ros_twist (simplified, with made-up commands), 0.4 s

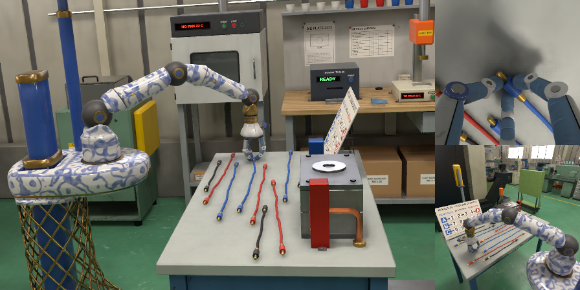R 626 236 858, -1 -1 -100, 38 -92 0, 16, tips 0 -15 145, 15 8 146, -14 8 146. Base. Camera 610 -2053 1525, -5 97 -26, 100 4 -6

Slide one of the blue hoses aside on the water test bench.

twist: {linear: {x: 0.006, y: 0.063, z: 0.000}, angular: {x: 0.00, y: 0.00, z: 0.00}}
gripper: {position: 0.001}
thumb: {thumb_x: 0.003, thumb_y: 0.001, thumb_z: 0.001}
index: {index_x: -0.001, index_y: 0.001, index_z: -0.002}
middle: {middle_x: 0.002, middle_y: -0.001, middle_z: 0.000}
cmd_vel: {linear: {x: 0.000, y: 0.000}, angular: {z: 0.000}}
